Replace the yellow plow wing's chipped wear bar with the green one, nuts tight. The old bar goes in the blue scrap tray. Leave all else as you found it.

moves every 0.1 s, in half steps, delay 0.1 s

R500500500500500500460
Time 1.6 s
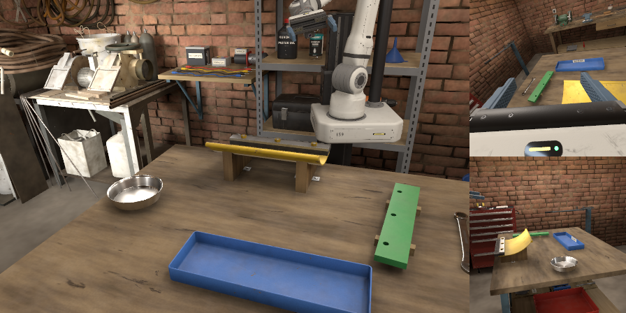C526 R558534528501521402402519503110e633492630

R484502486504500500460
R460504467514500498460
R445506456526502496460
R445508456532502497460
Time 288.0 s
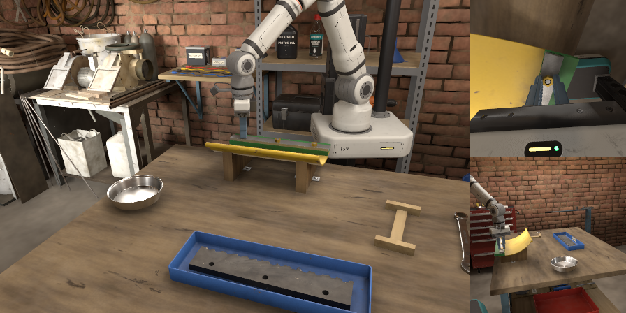C526 R503612523500600500505500600016e570501562

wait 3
R500500500500546500500
R500500500500592500500
R500500500500614500500
R501500498500614500500
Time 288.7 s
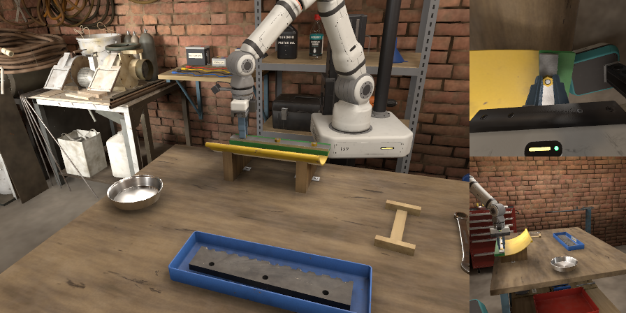C526 R503612523500600500544500590016e570501562

R501500498500616500500
R501500498500616500500
R499500497500616500500
R499500497500616500500
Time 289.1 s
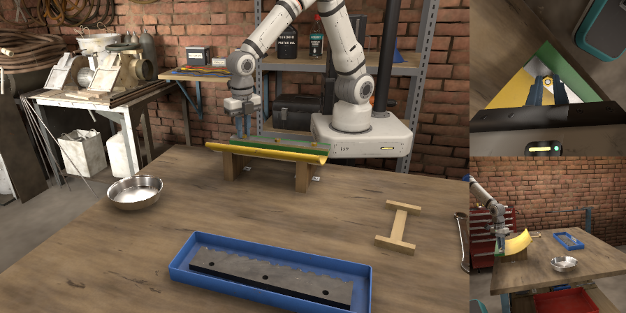C526 R503612524500600500596500529016e570501562

R499500497500616500500
R499500497500616500500
R499500497500616500500
R499500497500616500500
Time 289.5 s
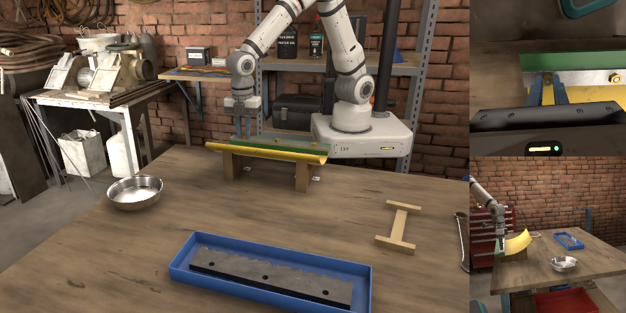C526 R503612524500600500586500449016e570501562

R498500499501616503500
R498500499501616503500
R498500499500616500500
R498500499500616500500
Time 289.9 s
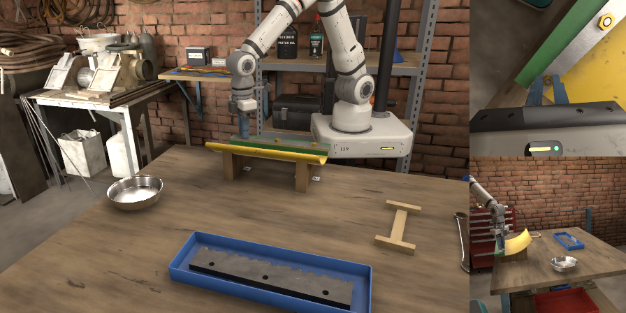C526 R503612523500600500521500402016e570501562

R498500499500616500500
R498500499501616503500
R498500499501616503500
R497500501500616500500
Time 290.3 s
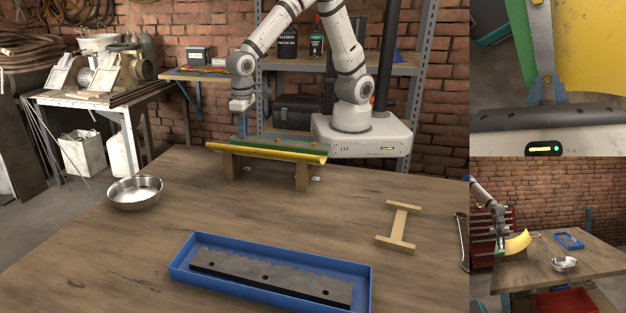C526 R503612523500600500443500418016e570501562

R497500501500616500500
R497500501500608500500
R498500499502572501500
hold
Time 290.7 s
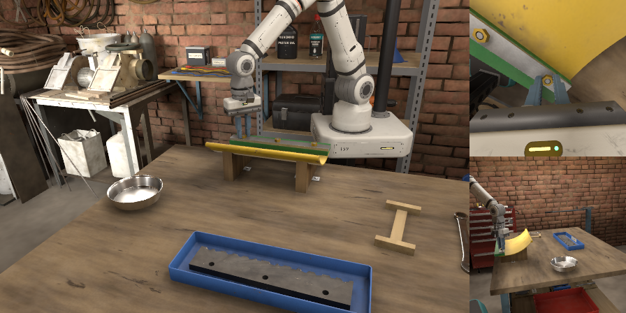C526 R503612523501600500402501480019e570501562

R498500499499508502500
hold
hold
R498500499500500500510
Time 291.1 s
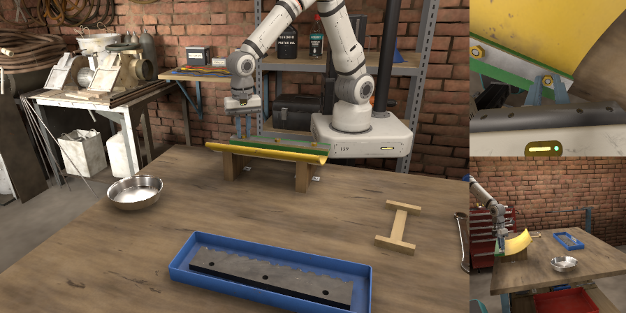C526 R503612523500600500401500487018e570501562

R498500499500500500507
hold
hold
hold
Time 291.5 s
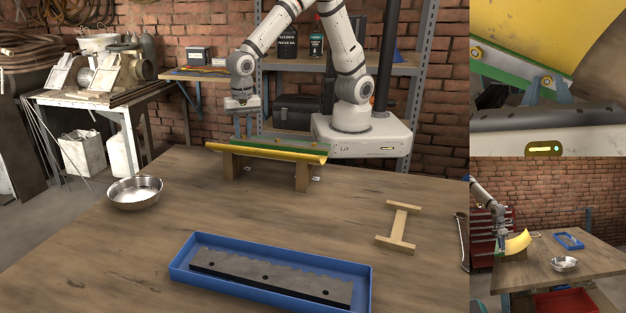C526 R503612523500600500401500487025e570501562

hold
R502468501500500500535
R500436500499498502500
R498418499496490509500
R496422498493482516500
